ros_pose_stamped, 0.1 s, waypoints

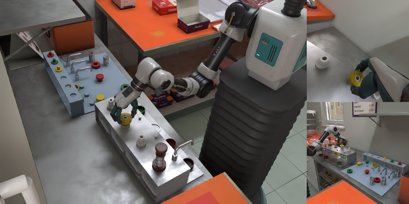R 530 -272 959, 0 0 -100, 98 -20 0, 42, tips 15 19 124, 24 75 125, 6 77 125, -10 42 56, -22 42 51. Base. Camera 1085 408 1834, -54 -52 -67, -74 67 7
pose: {position: {x: 0.5300, y: -0.2717, z: 0.9589}, orientation: {x: 0.776, y: 0.631, z: 0.000, w: 0.001}}
gripper: {position: 0.0418}
thumb: {thumb_x: 0.0152, thumb_y: 0.0192, thumb_z: 0.1242}
index: {index_x: 0.0240, index_y: 0.0753, index_z: 0.1251}
middle: {middle_x: 0.0061, middle_y: 0.0766, middle_z: 0.1251}
ring: {ring_x: -0.0098, ring_y: 0.0419, ring_z: 0.0561}
little: {little_x: -0.0218, little_y: 0.0416, little_z: 0.0508}
base: {forward: 0.0000, left: 0.0000, turn_left: 0.000}

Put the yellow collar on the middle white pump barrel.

pose: {position: {x: 0.5301, y: -0.2712, z: 0.9526}, orientation: {x: 0.776, y: 0.631, z: 0.000, w: -0.003}}
gripper: {position: 0.0272}
thumb: {thumb_x: 0.0161, thumb_y: 0.0396, thumb_z: 0.1190}
index: {index_x: 0.0227, index_y: 0.0642, index_z: 0.1233}
middle: {middle_x: 0.0060, middle_y: 0.0666, middle_z: 0.1228}
ring: {ring_x: -0.0099, ring_y: 0.0421, ring_z: 0.0559}
little: {little_x: -0.0215, little_y: 0.0416, little_z: 0.0507}
base: {forward: -0.0004, left: 0.0004, turn_left: 0.000}
